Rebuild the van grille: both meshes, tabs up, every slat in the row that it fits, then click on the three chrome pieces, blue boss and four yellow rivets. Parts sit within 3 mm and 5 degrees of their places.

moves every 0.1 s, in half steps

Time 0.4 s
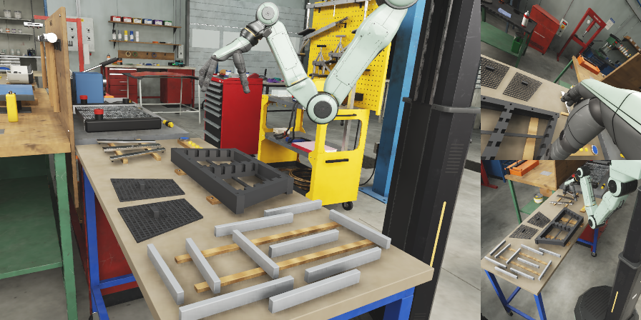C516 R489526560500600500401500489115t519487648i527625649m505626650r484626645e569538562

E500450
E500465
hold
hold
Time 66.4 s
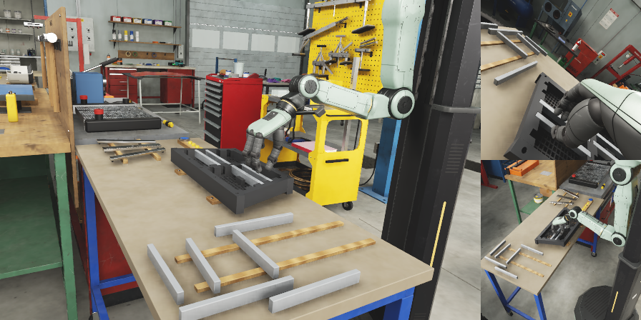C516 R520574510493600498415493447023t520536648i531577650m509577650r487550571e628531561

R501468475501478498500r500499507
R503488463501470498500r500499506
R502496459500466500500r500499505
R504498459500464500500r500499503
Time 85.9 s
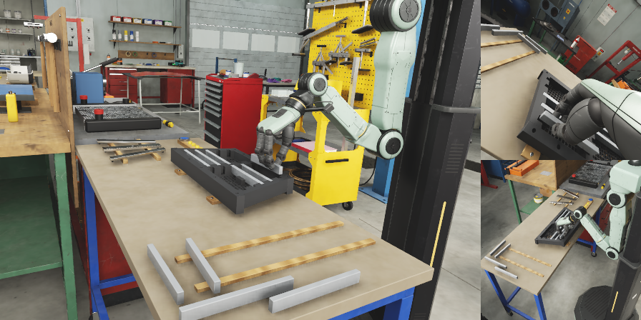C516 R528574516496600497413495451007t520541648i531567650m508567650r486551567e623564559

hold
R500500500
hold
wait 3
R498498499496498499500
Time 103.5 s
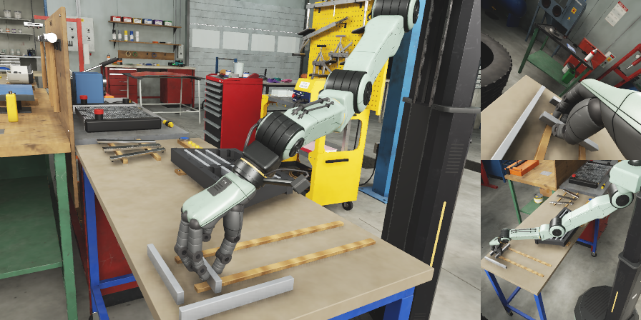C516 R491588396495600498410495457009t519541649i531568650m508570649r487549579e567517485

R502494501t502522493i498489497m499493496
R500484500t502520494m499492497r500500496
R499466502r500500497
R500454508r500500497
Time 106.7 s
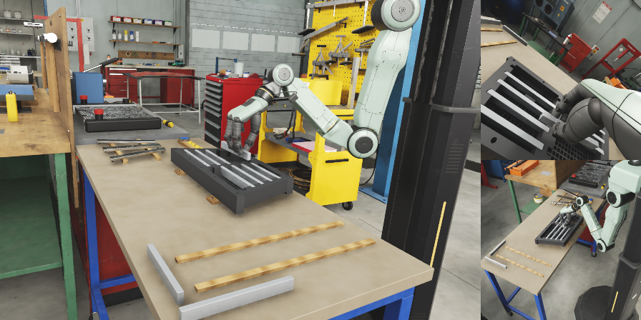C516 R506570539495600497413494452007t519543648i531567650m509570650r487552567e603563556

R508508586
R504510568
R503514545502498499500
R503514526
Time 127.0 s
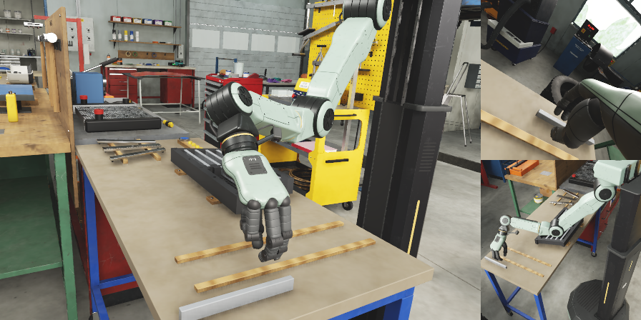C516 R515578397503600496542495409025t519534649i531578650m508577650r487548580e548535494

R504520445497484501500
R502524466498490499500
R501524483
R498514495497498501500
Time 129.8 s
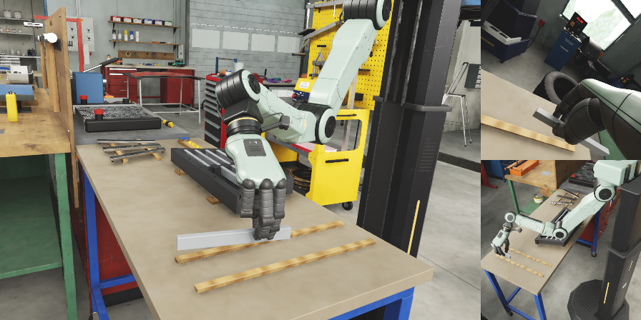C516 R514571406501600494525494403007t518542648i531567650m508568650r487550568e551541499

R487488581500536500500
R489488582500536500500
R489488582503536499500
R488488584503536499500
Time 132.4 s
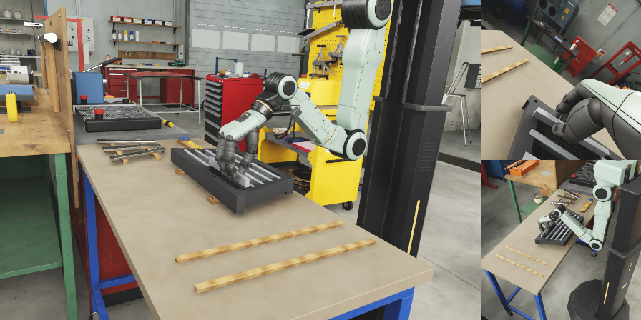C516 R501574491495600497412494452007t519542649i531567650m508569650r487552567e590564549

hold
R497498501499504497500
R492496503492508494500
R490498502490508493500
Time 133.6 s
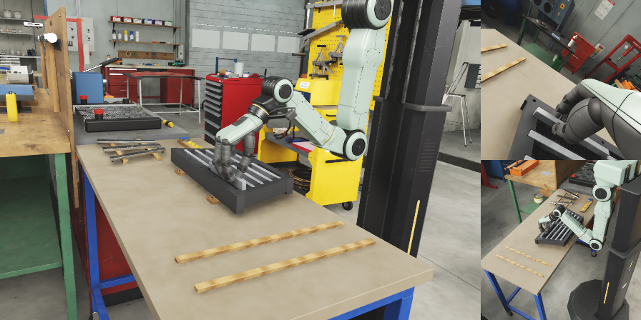C516 R500577491497600495410496456007t519542649i531567650m508569650r487552567e590564549

R500510500503500503500
R501504498
hold
hold
Rt503518494i498490496m499493497
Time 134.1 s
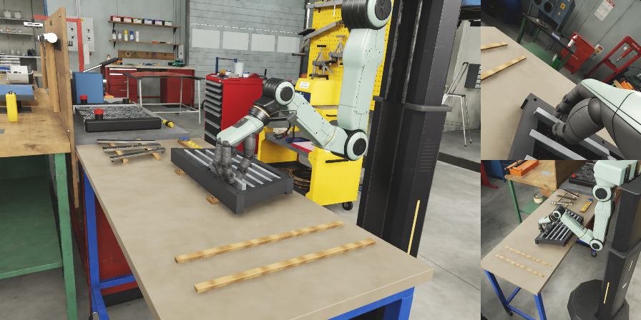C516 R500578491496600496410495456007t519542649i531567650m508569650r487552567e591564550

R500498500t501508498i499495499m500497499
Rt500499500i500501500m501500500
Rm500501500
hold
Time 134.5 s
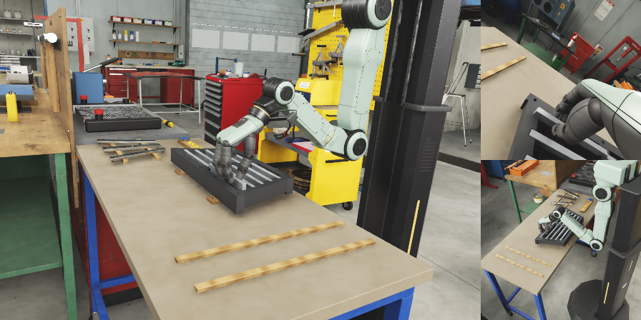C516 R500578491496600496410495456010t519540649i531568651m509570650r487552567e591564550

Rt500500499i500501500m499501500
R500492500t500499500i500502500m500502500
R500484500t501495500i500507500m500505500r500499502
R500480500t501493500i500509500m500507500r500498506
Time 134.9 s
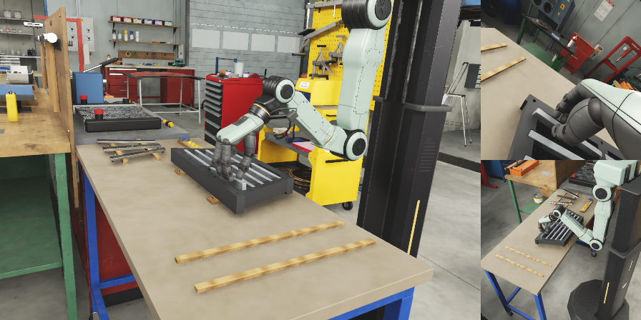C516 R500576491496600496410495456014t519538649i531571651m508572650r487552567e590564549

R500480500t501495500
R500488500t500499500r500499506
R500496500r500499506
Rr500499506
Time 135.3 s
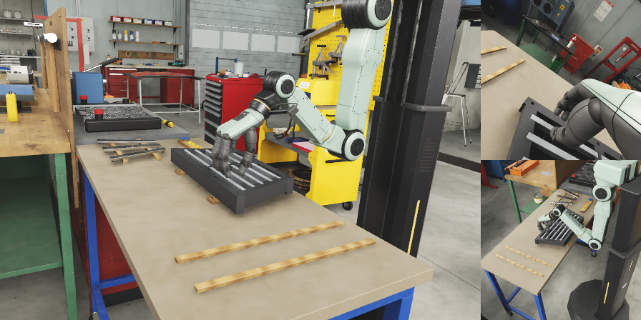C516 R500573491496600496410495456025t519534649i531578651m508578650r487550575e589564549

Ri500499500r500499504
hold
B500500497
B500500492
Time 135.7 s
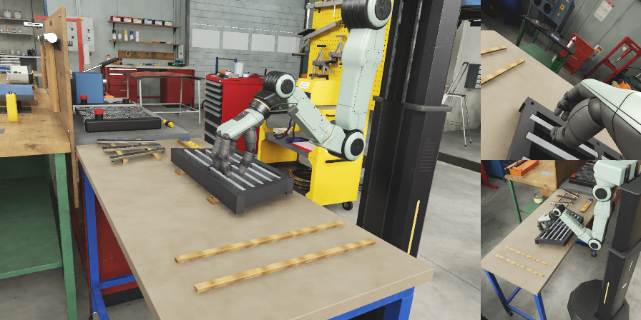C516 R500573492496600496410495456024t519535649i531577651m508578650r487549579e589564549

B500500487
B500500482
B500500476
R499500502 B500500471
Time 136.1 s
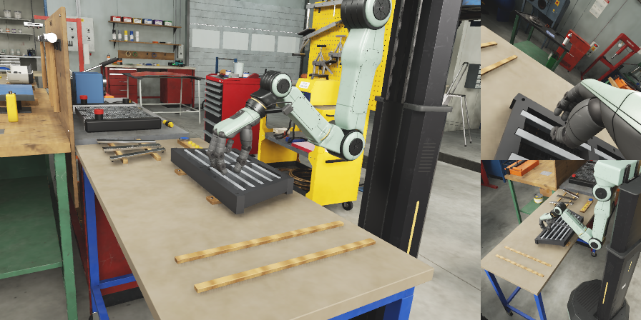C516 R497573498496600496408495461024t519535649i531577651m508578650r487549579e589564550

B500500466
B500500462
B500500458
B500500454
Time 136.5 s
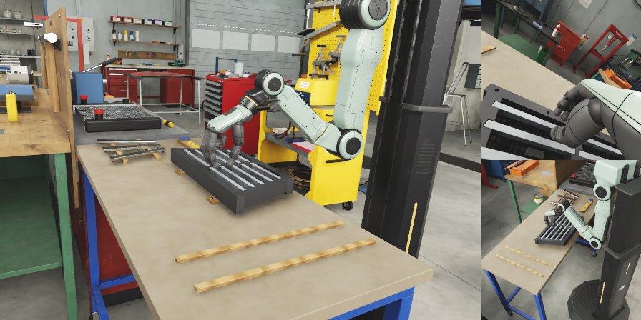C516 R491573512496600497404495472024t519535649i531577651m508578650r487549579e588564552

B499500450
B499500446
R500498502500502500500 B500500443
B500500440
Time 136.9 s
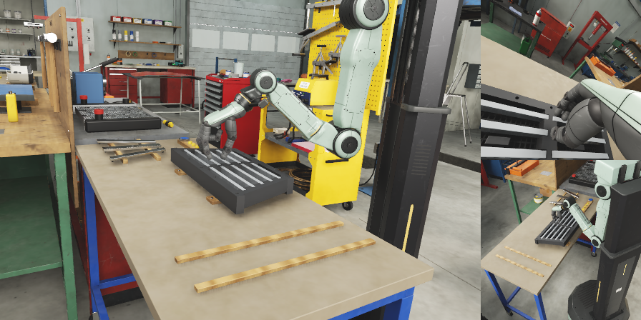C516 R485573532495600497401495489024t519535649i531577651m508578650r487549579e588564556

B499500438
B499500436
R502500500 B500500434
B500500433
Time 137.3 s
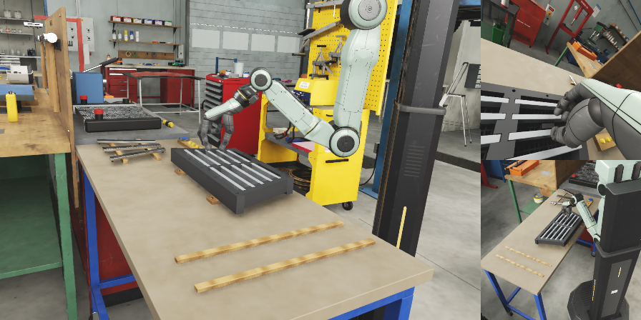C516 R483573558495600498401495509024t519535649i531577651m508578650r487549579e589564561

B500500432
B499500431
B499500431
B499500431
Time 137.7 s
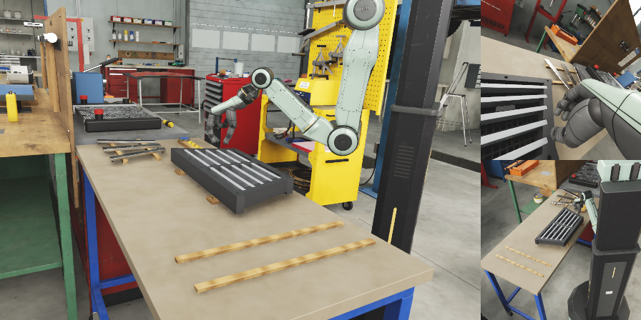C516 R487573585495600499405495530024t519535649i531577651m508578650r487549579e591564565

B500500432
B500500434
B500500436
B499500438
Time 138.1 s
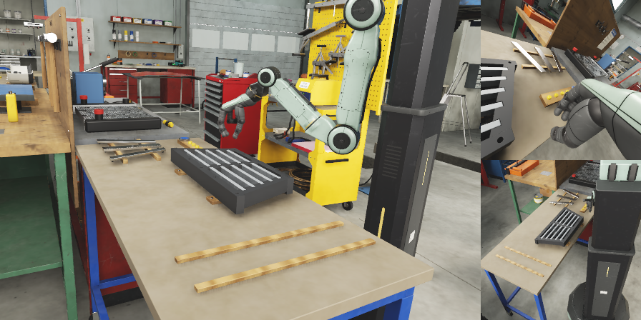C516 R496573610495600500413495549024t519535649i531577651m508578650r487549579e593564569

B499500440
B500500442
B500500445
B500500449
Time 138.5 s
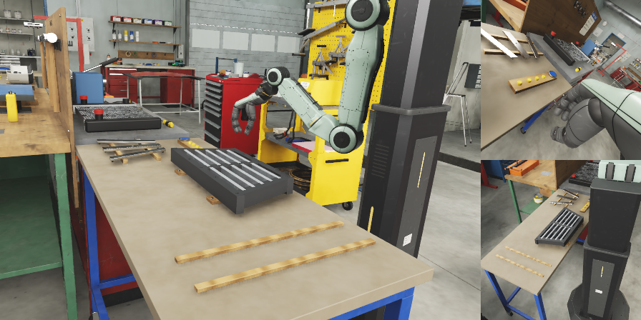C516 R508573630495600502423495564024t519535649i531577651m508578650r487549579e596564572

R499500499 B500500453
B500500457
B499500462
B499500466
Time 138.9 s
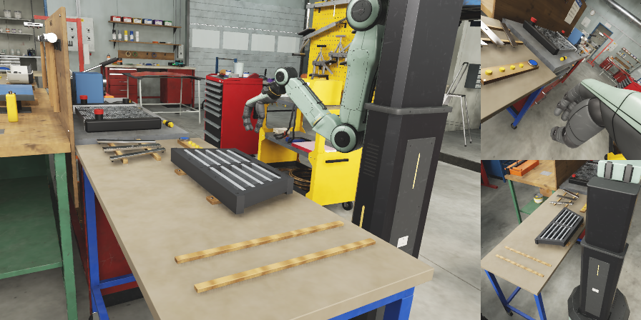C516 R519573643495600502433495574024t519535649i531577651m508578650r487549579e599564574

B500499470
B500499475
B500499481
B500499486
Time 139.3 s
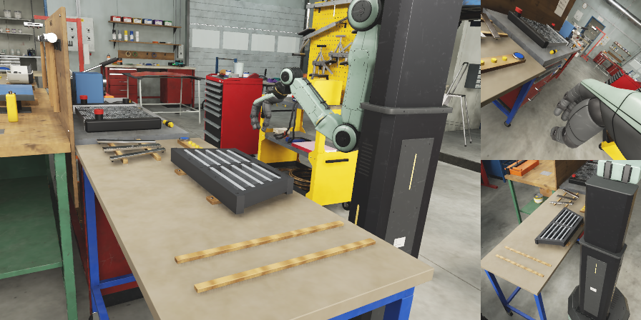C516 R526573650495600503439495579024t519535649i531577651m508578650r487549579e600564575

R498500499 B500499491
R498500499
B503499499
B509499500
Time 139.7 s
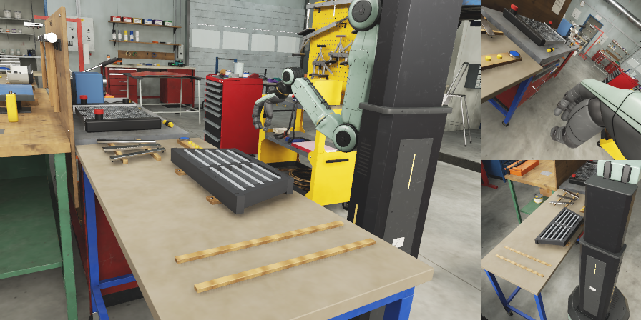C516 R527573652495600503441495580024t519535649i531577651m508578650r487549579e600564575

B517500502
R498502503498498499500 B524500505
R498502503 B531500506
B537500506
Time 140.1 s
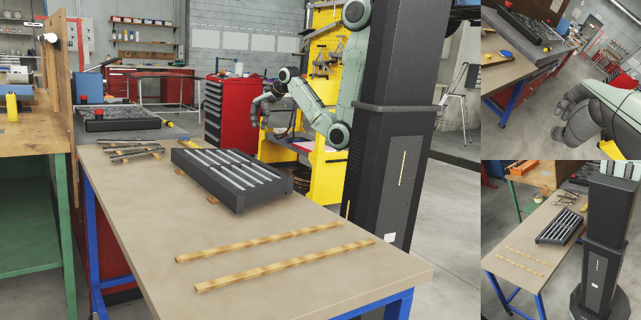C516 R525573660496600503440495580024t519535649i531577651m508578650r487549579e596564585

B542500506
B547500506
B552501506
B556501506
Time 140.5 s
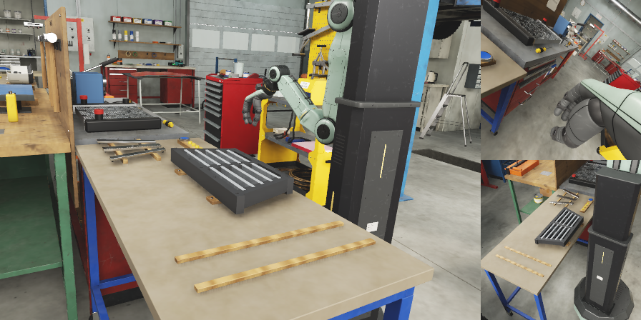C516 R515573680496600502440495580024t519535649i531577651m508578650r487549579e588564604

B558501504
B560501503
B562501502
B562501502
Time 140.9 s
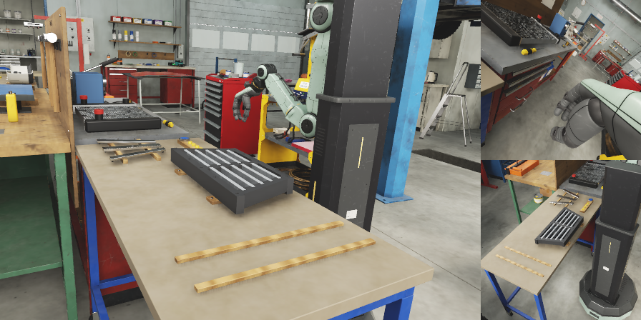C516 R503573704496600502439495579024t519535649i531577651m508578650r487549579e577564629

B561501501
B560501501
B559501500
B555501499
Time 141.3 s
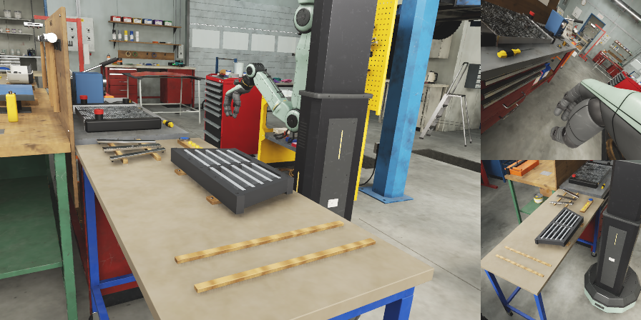C516 R492573728496600502439496579024t519535649i531577651m508578650r487549579e565564653

B551501499
B547501499
B542501498
B536500498
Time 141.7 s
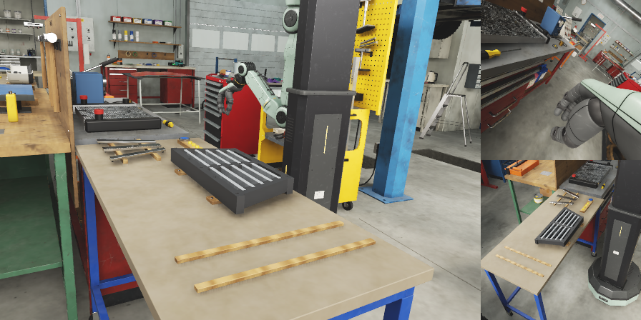C516 R482573747496600502439496579024t519535649i531577651m508578650r487549579e556564672

B529500498
B522500500
B516500500
B509500500
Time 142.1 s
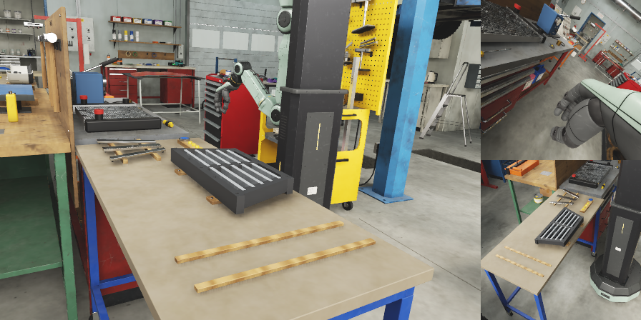C516 R478573757496600502439496579024t519535649i531577651m508578650r487549579e552564682

B502500501
B499500506
B500500512
B500500519
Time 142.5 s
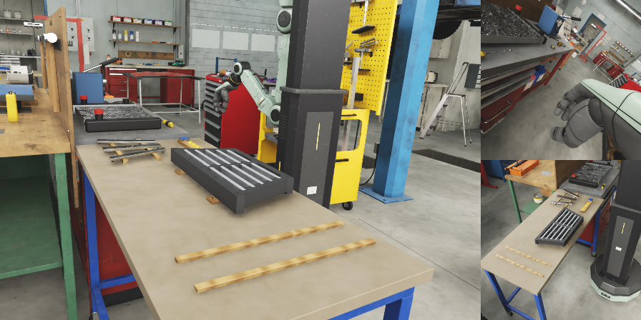C516 R477573756495600502438495578024t519535649i531577651m508578650r487549579e552564682

B500500525
B500500531
B500500536
R500500497 B500500541
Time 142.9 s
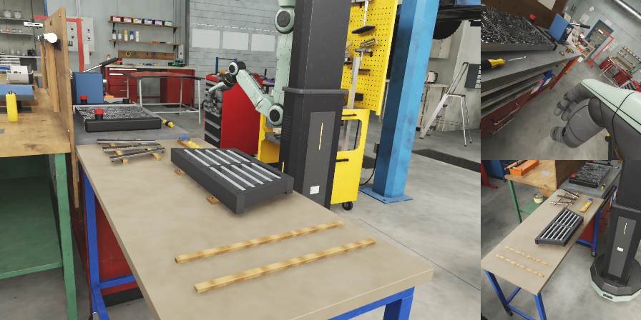C516 R468573748495600502431496572024t519535649i531577651m508578650r487549579e550564681

B500500546
B500500550
B500500554
B500500558
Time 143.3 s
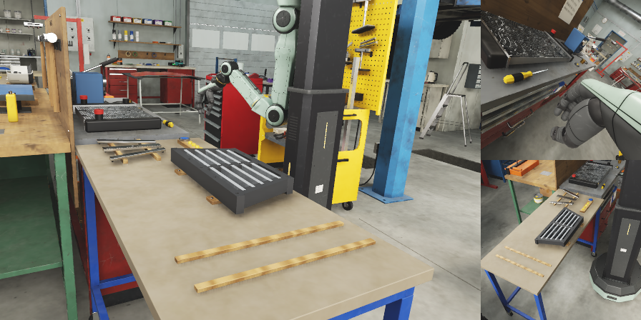C516 R456573732495600501420496560024t519535649i531577651m508578650r487549579e547564679

B500500561
B500500564
B500500566
B500500567
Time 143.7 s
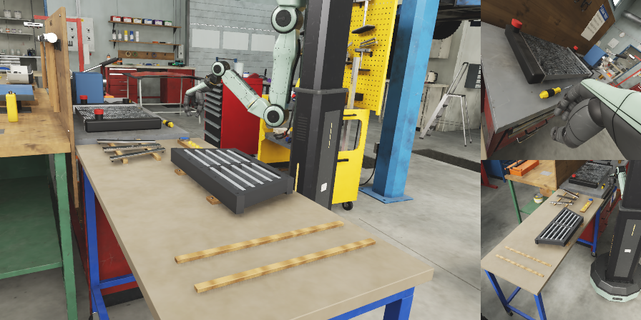C516 R444573710495600500410496544024t519535649i531577651m508578650r487549579e544564676

R499498498 B500500567
B500500567
R500500500 B500500567
B500500566
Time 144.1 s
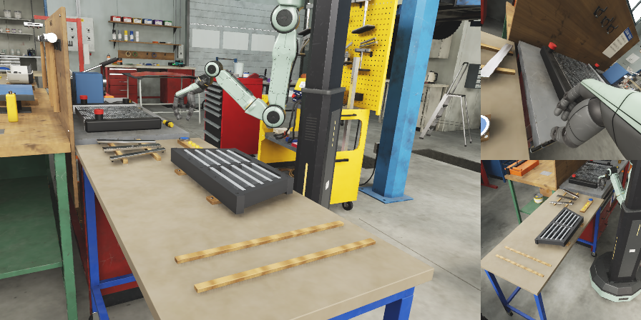C516 R437573684495600499403496524024t519535649i531577651m508578650r487549579e541564672

B500500565
B500500562
B500500559
B500500556
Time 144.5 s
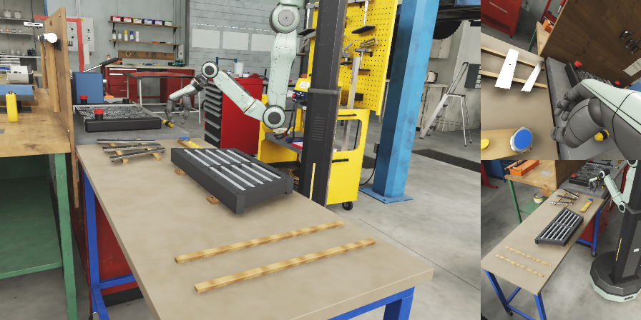C516 R435573659495600498400496505024t519535649i531577651m508578650r487549579e540564667

B500500552
B500500547
B500500543
R500500502 B500500538
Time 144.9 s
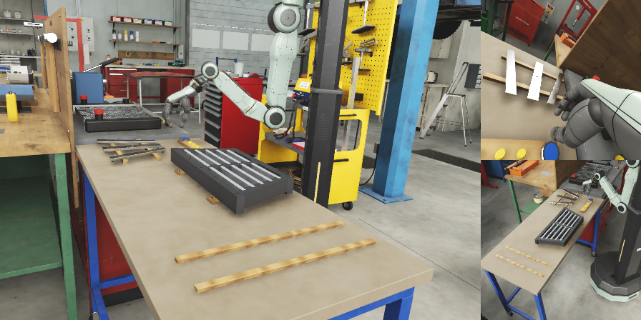C516 R437573640496600498401496490024t519535649i531577651m508578650r487549579e539564664

B500500532
B500500527
B500500521
B500500514
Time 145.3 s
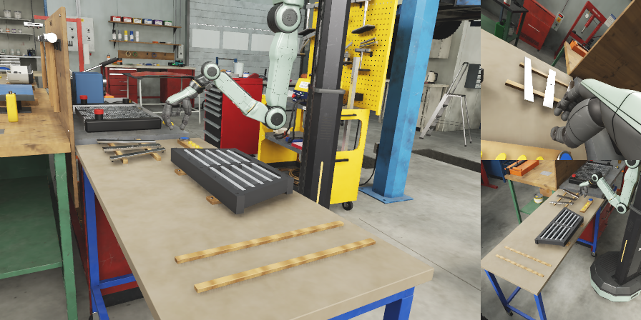C516 R439573629496600497402496481024t519535649i531577651m508578650r487549579e539564662

R500500502 B500500508
hold
hold
hold
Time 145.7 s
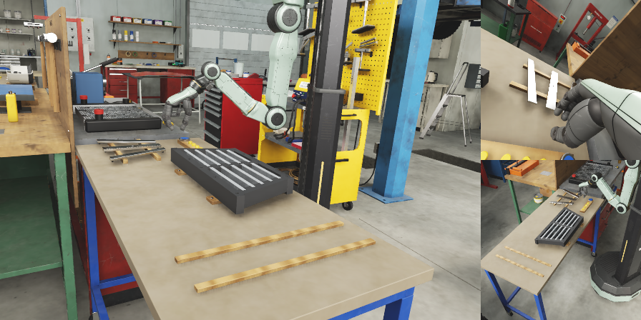C516 R439573628496600497402496480024t519535649i531577651m508578650r487549579e539564661

R492500497500496500500t500498500i500502500m500501500
R483500491500490500500t500495500i500505500m500505500
R472500485500482500500t500492500i500508500m500508500
R464500482500476500500t500490500i500510500m500510500
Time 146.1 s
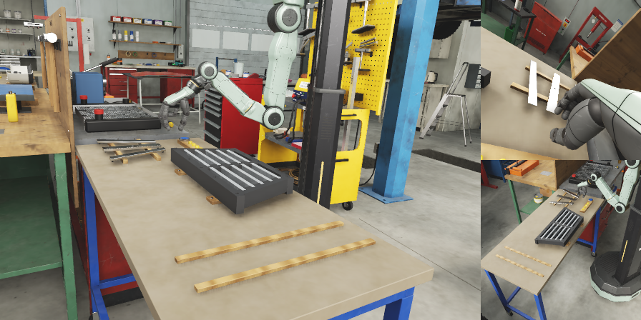C516 R436573626496600497404496472033t519530649i531582651m508582650r487549579e535564660

R459502479500470500500t500492500i500508500m500508500
R459502479500464500500
R460502482500464500500
R462504482500464500500
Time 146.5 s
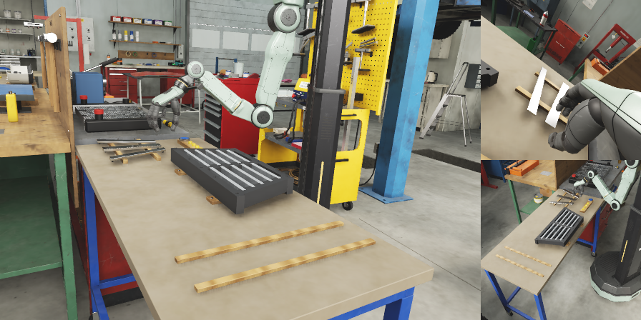C516 R427574622498600497414496448049t519523649i531590651m508590650r487549579e524562658

R466506482500464500500
R470506483500464500500
R472506483500464500500
R472504485500464500500
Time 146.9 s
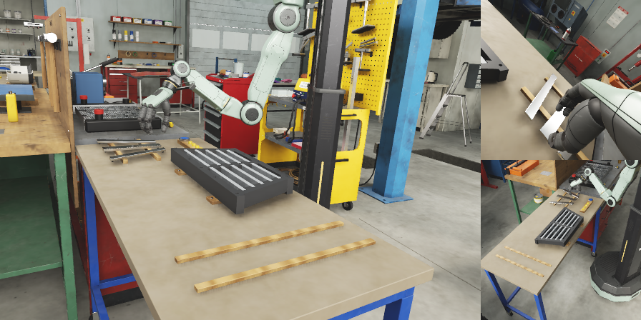C516 R420575618499600497432497426049t519522649i531590651m508590650r487549579e512559658

R472506487500464500500
R474506488502462500500
R476506488502464500500
R476506488500464500500
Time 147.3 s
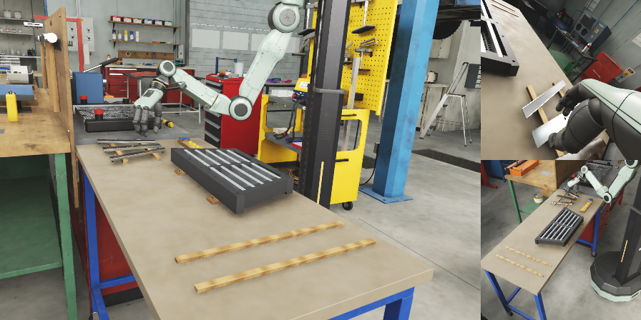C516 R414577615500600498456498410049t519522649i531590651m508590650r487549579e500555657

R478508488500464500500
R478508488500464500500
R478508488500464500500
R480508489500464500500
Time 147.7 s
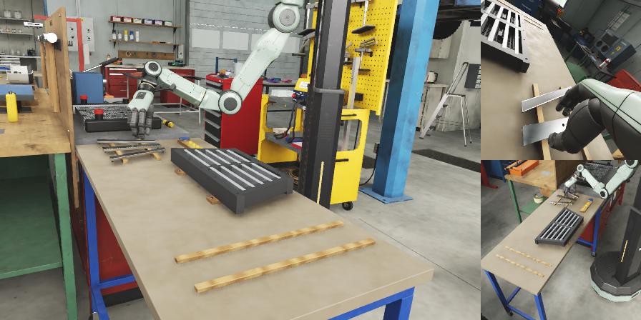C516 R409579612501600498484498401049t519522649i531590651m508590650r487549579e489549655

R480508489502464500500
R480506489502464502500
R482506489500464502500
R481508491500464500500
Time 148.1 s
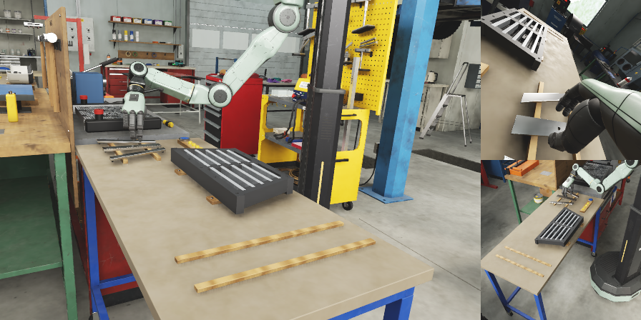C516 R405580610500600499509499400049t519522649i531590651m508590650r487549579e479541653

R481508491502464500500
R481508491502464500500
R485506492500470500500
R487504492500474502500
